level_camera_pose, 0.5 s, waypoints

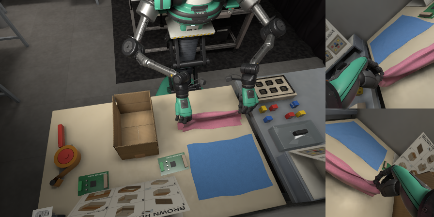R 116 823 431, -1 100 0, 17 0 -98, 0, tips 18 48 121, 29 54 125, 3 52 123, -12 50 122, -27 52 109. L 410 824 485, 1 100 1, -17 -1 99, 0, tips 15 -48 121, 23 -57 125, 4 -54 124, -12 -51 122, -28 -53 109. Base. Camera 1711, 0 86 51, 100 0 0
R529706358499600500517500402000t500500500i500500500m500500500r500500500l500500500 L603706371501600501483499599000t500500500i500500500m500500500r500500500l500500500 B500500500

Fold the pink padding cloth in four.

R528712363499600500517500402000t502529482i490483492m501493496r500501500 L602712376501600501483499599000t506473483i497522490m501509496l500499500
